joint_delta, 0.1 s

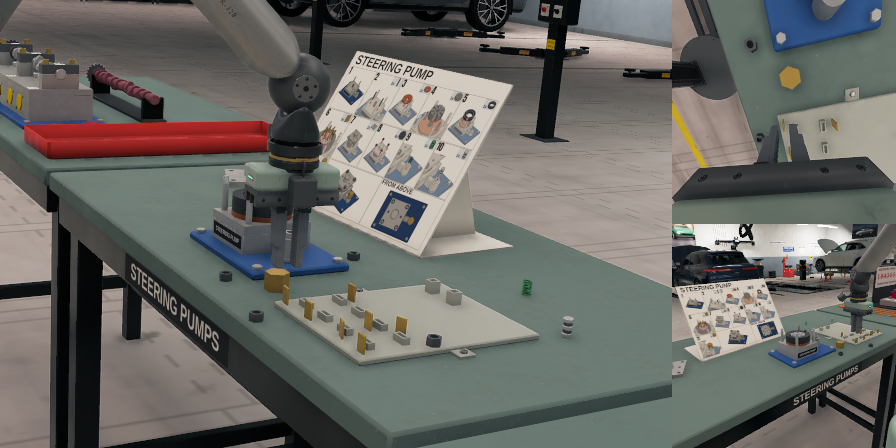R joints 41 28 18 110 -12 44 -98, 470 -213 60, 0 1 -100, 99 -13 0, 14. Torso joints 516. Base. Camera -196 -1389 460, 51 82 -25, 86 -51 7

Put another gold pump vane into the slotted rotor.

R502513494505492481500500
